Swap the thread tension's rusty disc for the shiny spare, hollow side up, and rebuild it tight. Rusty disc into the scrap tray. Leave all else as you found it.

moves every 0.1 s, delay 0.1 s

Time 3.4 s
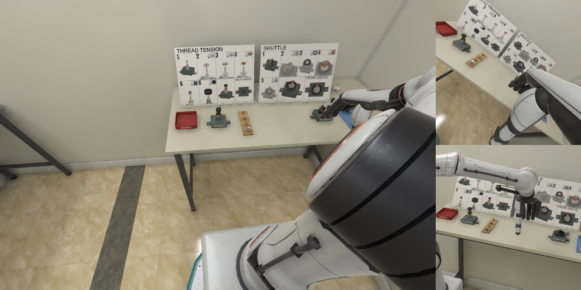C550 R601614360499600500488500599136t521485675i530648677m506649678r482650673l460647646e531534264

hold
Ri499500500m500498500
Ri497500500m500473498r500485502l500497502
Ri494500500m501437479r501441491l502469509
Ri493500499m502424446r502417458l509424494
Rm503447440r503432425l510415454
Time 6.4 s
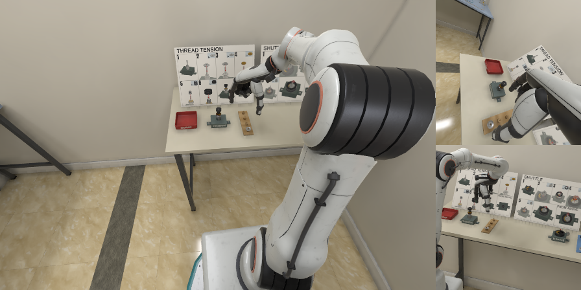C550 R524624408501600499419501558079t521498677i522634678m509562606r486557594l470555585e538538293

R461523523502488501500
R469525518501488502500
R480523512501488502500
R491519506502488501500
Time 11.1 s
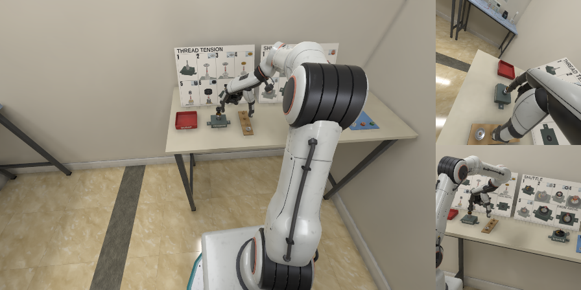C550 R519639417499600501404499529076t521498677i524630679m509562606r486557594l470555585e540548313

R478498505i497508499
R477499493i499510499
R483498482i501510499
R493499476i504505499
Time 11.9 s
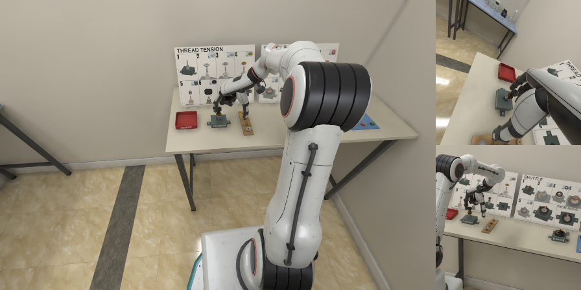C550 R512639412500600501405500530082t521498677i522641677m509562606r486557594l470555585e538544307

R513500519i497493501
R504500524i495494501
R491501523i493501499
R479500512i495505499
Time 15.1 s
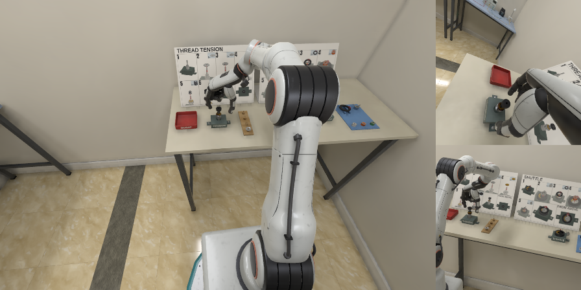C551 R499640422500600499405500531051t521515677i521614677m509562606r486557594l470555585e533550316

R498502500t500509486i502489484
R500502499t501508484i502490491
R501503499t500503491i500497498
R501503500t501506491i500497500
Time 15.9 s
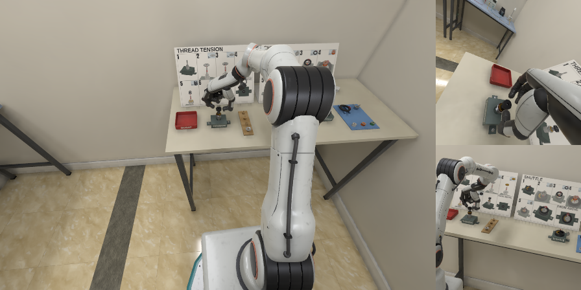C551 R498643422500600500405500531021t523536656i524595656m509562605r486557594l470555585e533551318

Rm500500501
Rt501504499
Rt501504499i501497499m500500499
R501500499t500503500i500498500
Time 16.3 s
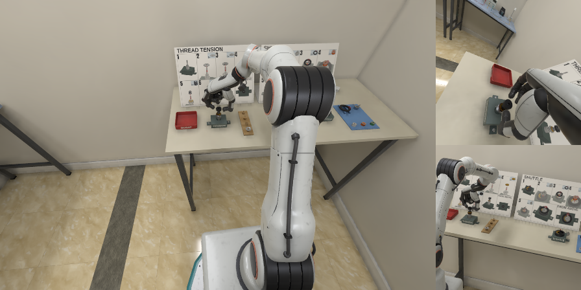C551 R498644422500600500405500531021t523536655i524595657m509562606r485557594l470555584e533551318

R501501499t500504500i500495500
R501503499t500504500i500496500m500500501
Ri501495500m500500501
Rt501503500i501495500
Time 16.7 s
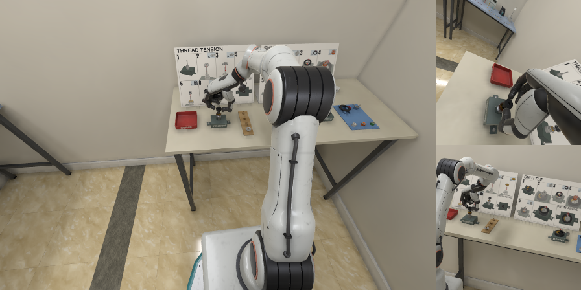C551 R498645422500600500405500531014t524540654i525590657m509561605r485557594l470555584e533551318

Rt500503500i500495500
Rt500498500i500495500
R500499499t500500499i500498499
Rt501504498i501496497m500500497r500501497l500500498
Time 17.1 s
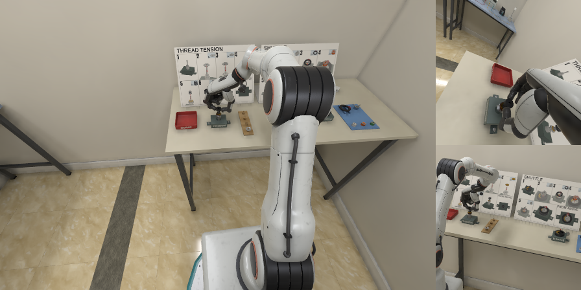C551 R498645422500600500405500531010t524543655i525586657m509561605r485557594l470555584e533551318

R500499499501499500500t501509497i501494496m500499495r501500496l501500496
R500498499501492500500i501493497r501500496l501501496
R500498499500485500500t501509497i501492497m500500495r500500496l501501496
R500498499499482500500t501509498m500500495r500500496l501501496
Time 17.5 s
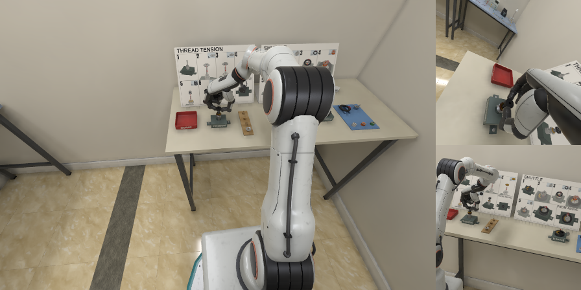C550 R498645422500600501403500526008t524543654i525585656m509561601r486557590l470556581e533552319

R500496499499483500500m500500495r500501496
R500494499500489500500m500500496r500501496l500501497
R500493499m500500496r499501496l500501497
R500489498499500500500m500501496r499501496l500501497
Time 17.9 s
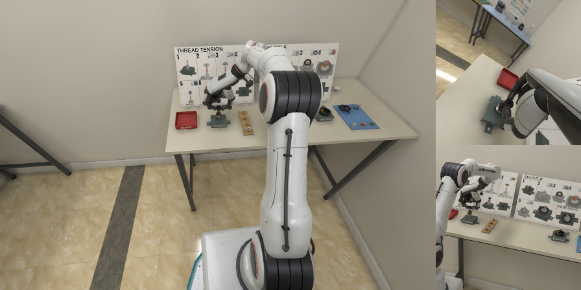C551 R498643422500600501400500503007t524544654i525585656m509561595r486558585l470557577e533557324

R501484499
R506482500499503500500m500502498r500502498l500501498
R514484501499505500500
R528491504500506500500m500502498r500502499l500501499
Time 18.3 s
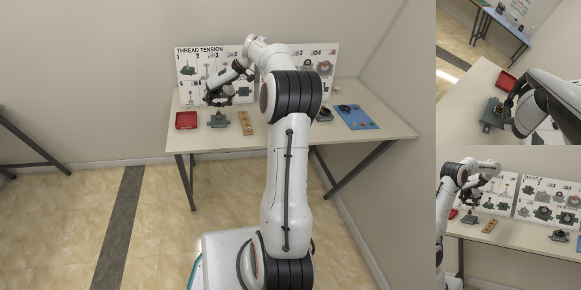C551 R499638422500600500400500505008t524544654i525585656m509562591r486559581l469558573e533556324

R539500506500506500500
R545511507500506500500
R545519507500506500500
R542526506500506500500
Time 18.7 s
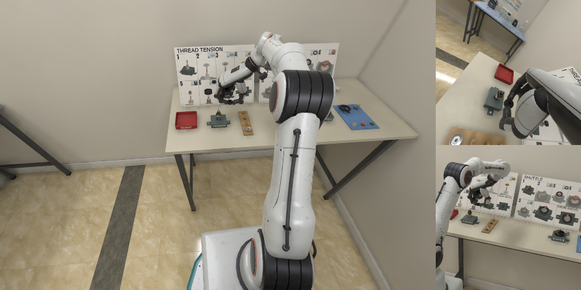C551 R514638425500600500401500514009t524544654i525585656m509564589r486560580l469559572e539556324

R538531506500506500500
R528532504500506499500
R519530502501506499500
R510523501501506499500
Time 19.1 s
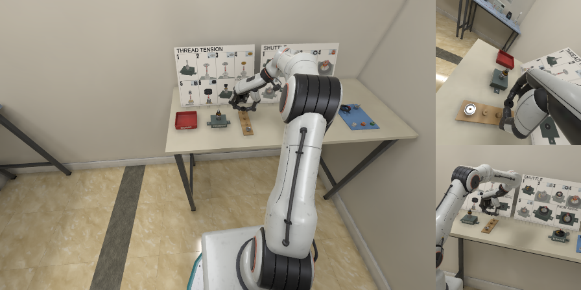C551 R529649428499600499402499522009t524544654i525585656m509564589r486560580l469559572e545560327

R504516500501506499500
R500507499
R500501499
hold
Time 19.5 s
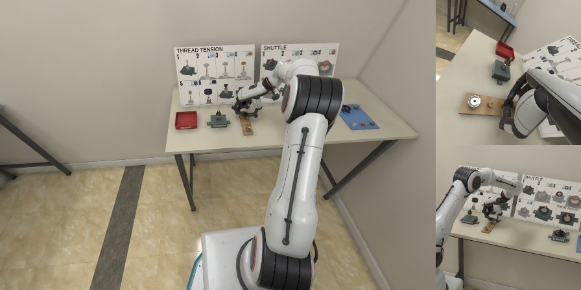C551 R533659428500600499405500531009t524544654i525585656m509564589r486560580l469559572e546561327

hold
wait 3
R499499499
hold
hold
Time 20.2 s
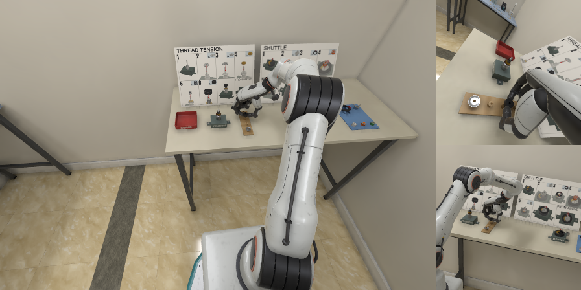C551 R533659428500600500405500530009t524544654i525585656m509564589r486560580l469559572e546560327

hold
R500500499
R501502498
R501504498
R500504499t501507498i501494498
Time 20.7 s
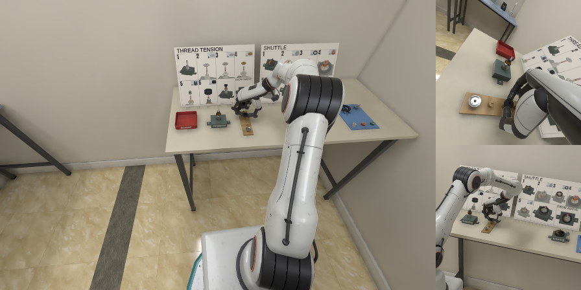C551 R533659428500600500405500530009t524544654i525585656m509564589r486560580l469559572e546561327

R500503499t500502499i500498499
R500502499t500499500i500501500
R500501499t500498500
Rt500498500i500501500
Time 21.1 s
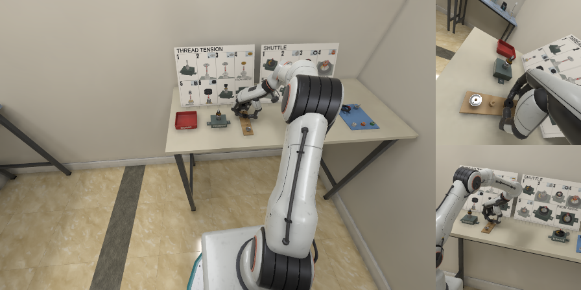C551 R533661428500600500405500530011t524543654i525586657m509564589r486560580l469559572e546561328

Rt500498500i500502500
Rt500495500i499507499m500499503r500499502l500499502
Ri499507499m500499508r500498506l500500504
Rt500499500i499505500m500499508r500499505l501497507
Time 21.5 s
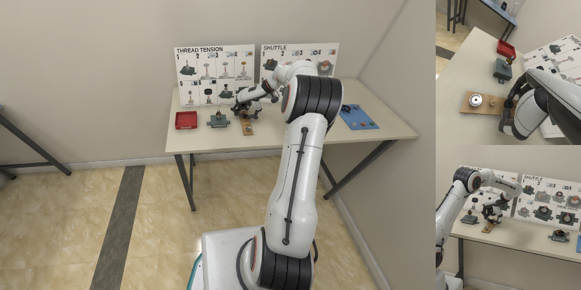C551 R533661428500600500405500530015t524540654i525589656m509564590r486560581l469559573e546561328

Rt500504500i500500501m499499513r500498511l502497510
R500496499t501507499i501496499m500499508r500499508l501498507
R500493499t500503500i500498500m500500506r500499506l500499504
R500488499t500501500i500498499l500500501
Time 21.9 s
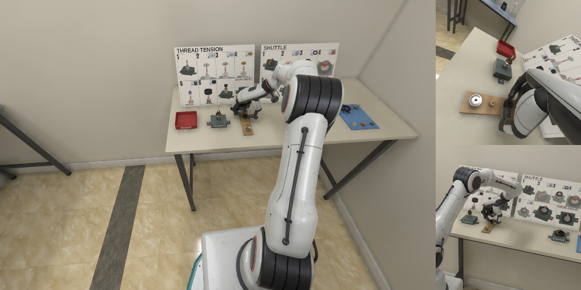C551 R533660428500600500405500530013t524542654i525592656m509562604r486557593l470556584e546561328

R500485499t500503499i500496499m500500497r500500497l501500498
R497479499499501501500t501507497i501493497m500500495r500500496l501501496
R493474498498501501500t500499500i500500501m500500501r500500501l500500501
R482468496498500501500t500496502
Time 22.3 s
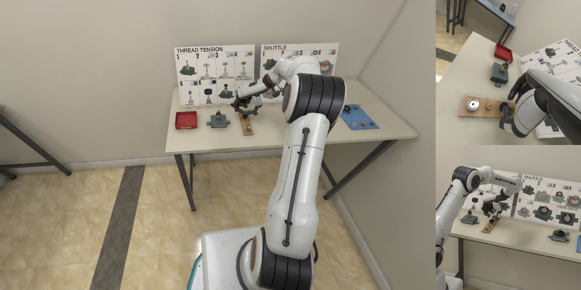C551 R532653428499600499405499531006t525547652i525587654m509562601r486557590l470556581e546559326

R470465494497500501500i499504502
R458468493497500501500
R452475492497500502500
R450487491
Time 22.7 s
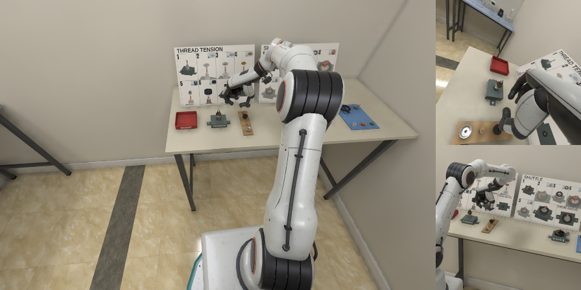C551 R517639426498600495405499531013t525542655i524591657m509562605r486557594l470556585e541555323

R453496492498500502500
R465507494497500502500
R481516496498500502500
R492521498499500502500
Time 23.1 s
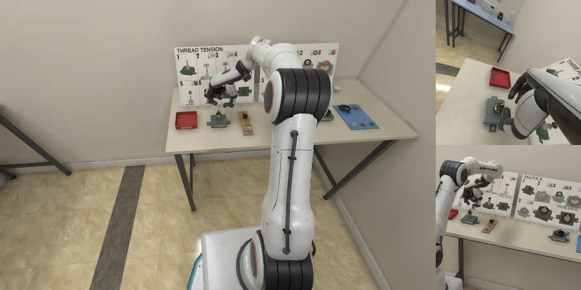C551 R499640423496600491405499531013t525542655i524591657m509562605r486557594l470556585e535554321

R498520499
R500515499
R501509499
hold
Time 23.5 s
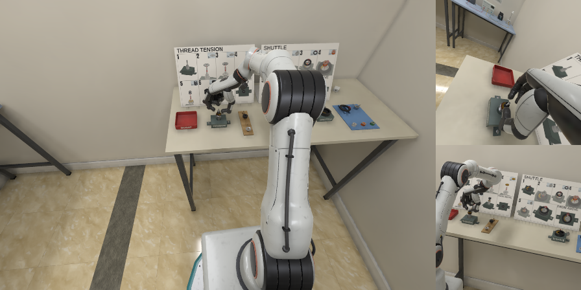C551 R498647422495599491405498531013t525542655i524591657m509562605r486557594l470556585e534555323

R501501499
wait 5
R501499499
hold
hold
hold
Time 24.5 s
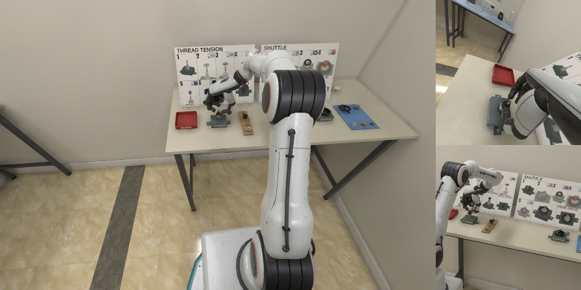C551 R498648422495599491405498531013t525542655i524591657m509562605r486557594l470556585e534556323

R500500499t500508500i501495500
R500501499
R500501498i501495500
Rt500498500i500495500
R500499499t500497499i500495500
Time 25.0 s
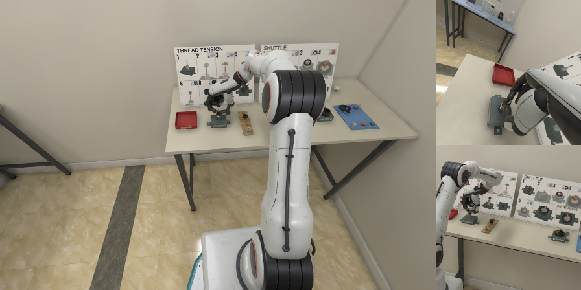C551 R498649422495599491405498531004t524548655i525586657m509562605r486557594l470556585e534556323

Ri500495500
Ri501495500
Ri501495500
Rt500501500i500499499
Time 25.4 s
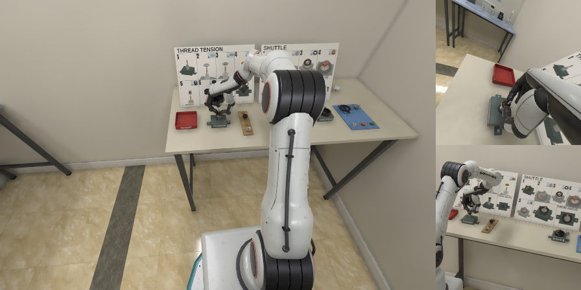C551 R498649422495599491405498531004t524545654i526581658m509562605r486557594l470556585e534556323

Rt500504500i500497498m500500499r500500499l501500499
Rt501505499i501496497m500500495r500500496l501500496
Rt500503499i500497498
R501497499m500500495r500500496l501500496
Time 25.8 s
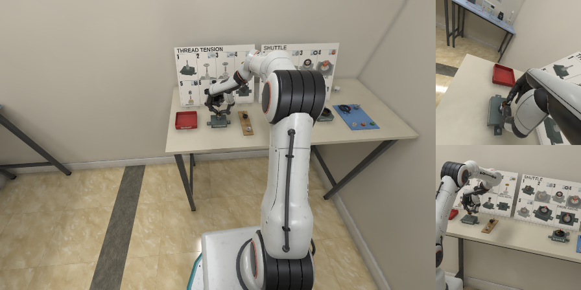C551 R498649422495599491405498531003t524547655i526581657m509562602r486557591l470556582e534556323

R501494499m500500496r500500496l500501497
R501488499m500500496l500501497
R500483499i501496498m500500497r499501497l500501497
R500479499m500500498l500501498
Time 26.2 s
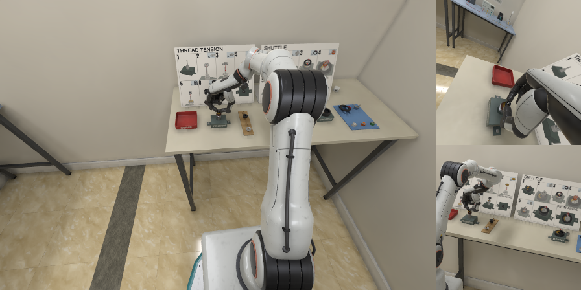C551 R498647422495599491405498531003t524547655i526581657m509562597r486557587l470557578e534555323

R501478499499499500500t501503499r499502498
R505479498m500501499r500502498
R511482498m500501498l501500499
R524488496t500504498r500501498
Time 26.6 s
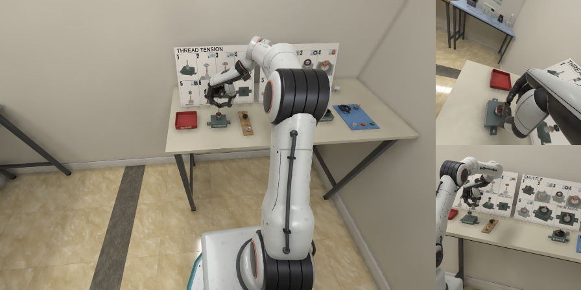C551 R500637422495599490405498530004t524546655i526580657m509563594r486559584l469558576e534554321

R537498494m500500498l500501498
R545508493500500500500
R546515493
R544523493
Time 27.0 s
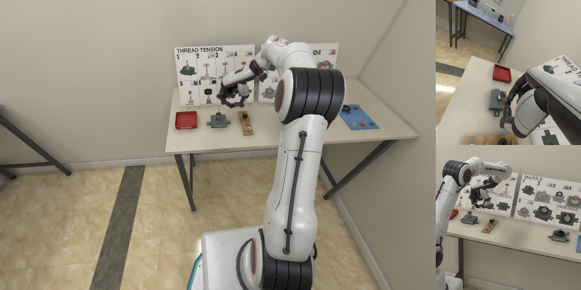C551 R515637420495599491405498531004t524546654i526580657m509563592r486559582l469559574e539553320

R541528493
R532531494
R522530496m500500499r500501499
R513525497
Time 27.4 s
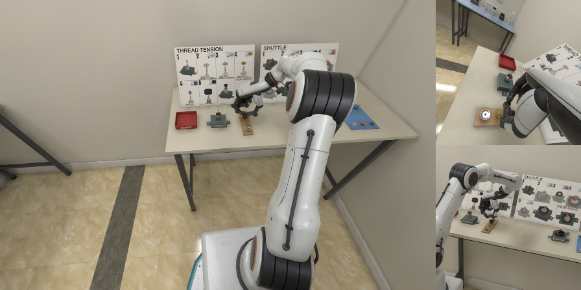C551 R530648418494599491405497531004t524546654i526580657m509563592r486559582l469559574e546555322

R506517498
R501509499
hold
hold
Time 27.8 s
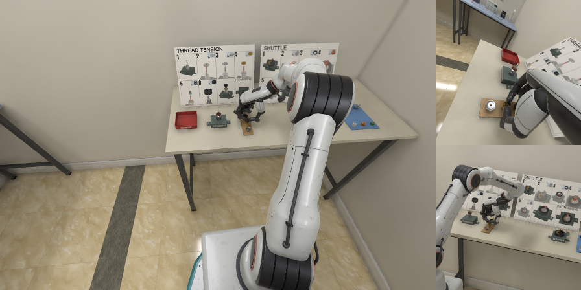C551 R533657417495599490405498530004t524547654i526580657m510563591r486560582l469559574e548557324

hold
R500500499
R500502500
R500505500
R500506499t500503499i500497499
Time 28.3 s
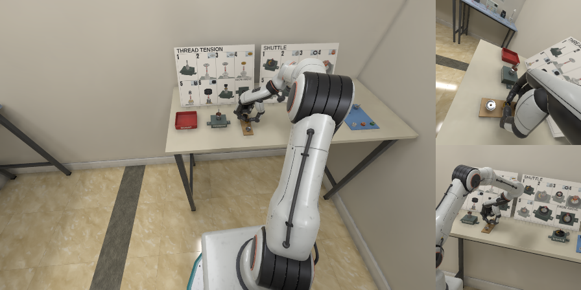C551 R533657417495599490405498530004t524547654i526580657m510563591r486560582l469559574e547558324

R500505499t500501500i500499500
R500503499t500499500i500501500
Rt500498500i500502500
Rt500497500i500503500
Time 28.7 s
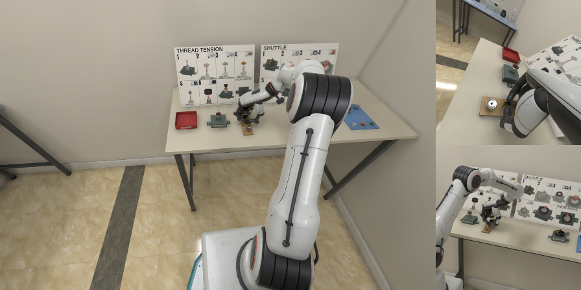C551 R533660417495599490405498530004t524546655i526581657m510563591r486560582l469559574e548558325

Rt500495500i499508500m500499505r500499503l501498503
Rt500495500i499509499m500499508r500500505l501498505
Rt500498500m499499510r500500506l500499505
Rt501503500i500501500m499500508r499500505l500500504
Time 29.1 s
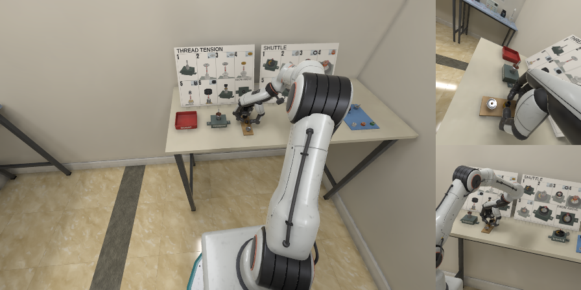C551 R533660417495599490405498530012t524541655i525589657m510562596r486559585l470557577e548558325

R500497499t500499500i499503500l500500504
R500494499t500498500m500500503r500500503
R500489499r500500502
R499486499m500500501r500499502l501499502
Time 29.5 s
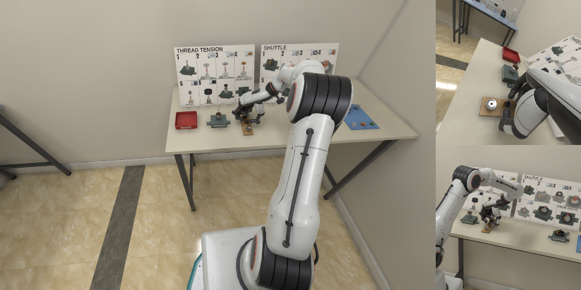C551 R533659417495599491405498530015t524541655i524593657m509562604r485559590l469557582e548558324

R498482499
R496479500r500499501
R489475501r500499501
R481471502r500499501
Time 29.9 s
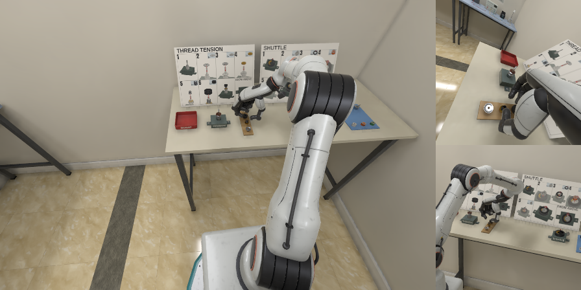C551 R533653417495599491405498531016t524540655i524594657m509562605r486559592l470556584e547556322

R471472503r500499501
R464475504
R458480505
R457486505
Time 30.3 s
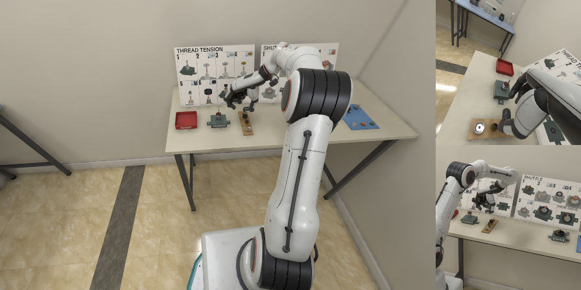C551 R521640419495599490405498530016t524540655i524594657m509562605r486557593l470556584e542554320

R457493505
R461501504
R472509503
R484514501
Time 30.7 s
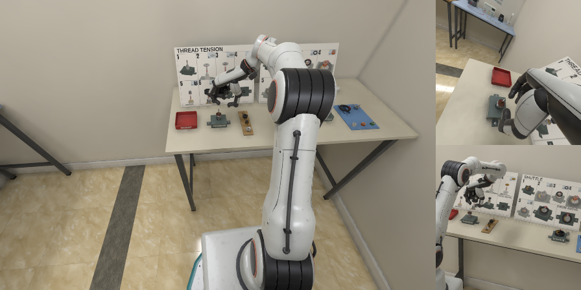C551 R503637422496599490405499530016t524540655i524594657m509562605r486557593l470556584e535554321

R494519500501501501500
R498523500
R501520499
R501513499
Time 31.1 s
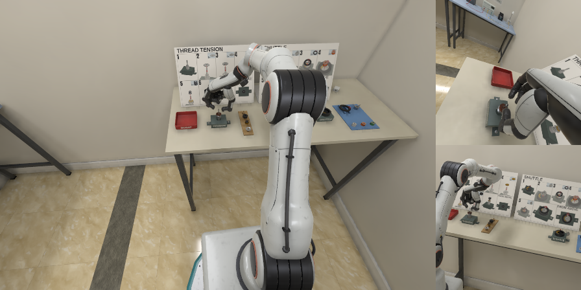C551 R498645422496599490405499531016t524540655i524594657m509562605r486557593l470556584e534555323

R501506499
hold
hold
hold
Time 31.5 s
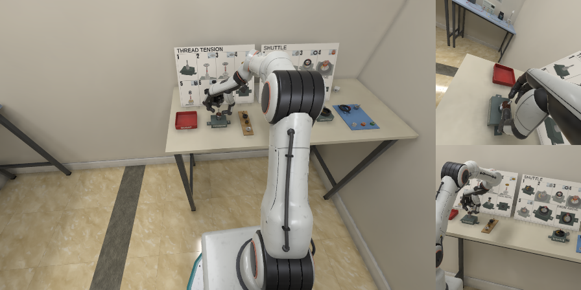C551 R498649422495599491405498531016t524540655i524594657m509562605r486557593l470556584e534556324

R501500499t500504500i500495500
R501502498t501505500i501495500
Ri501495500
R501500499t500502500i501495500
Rt500501500i501495500
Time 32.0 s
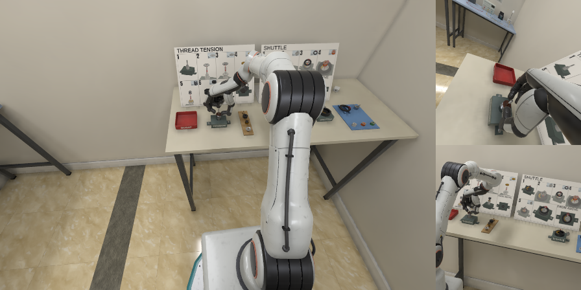C551 R498650422495599491405498531011t524544655i525590657m509561605r486557593l470556584e534556324

Rt499502500i500495500
Rt500503500i500495500
Rt500499499i500499499
Rt501502499i501497498m500500498r500500499l501500499
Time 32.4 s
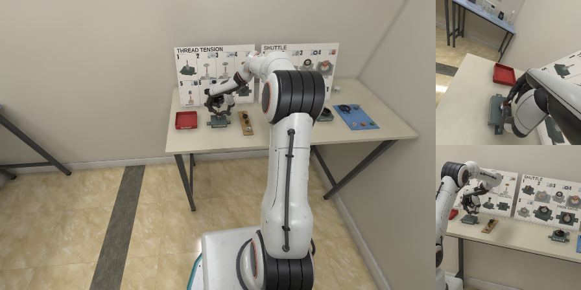C551 R498650422495599491405498531006t524545655i525585658m509561605r486557593l470556584e534556324

Rt501503498i501496497m500500495r500500496l501500496
R500498499t500504499i500495498
R500495499m500500495r500500496l501501496
R500491499m500500496r500500496l501501496
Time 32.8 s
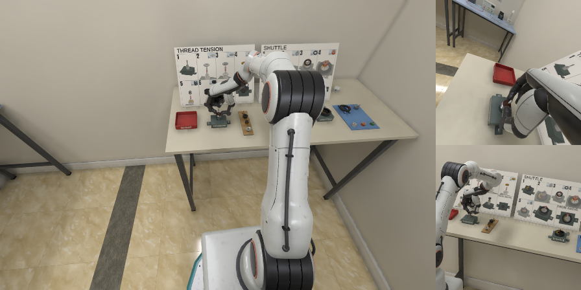C551 R498650422495599491405498531007t525545654i526585657m509562601r486557591l470556582e534556324

R501486499m500500496r500501496
R501481499m500500496r500501496l500501497
R501477499
R499477499m500501497r500501497l500501497
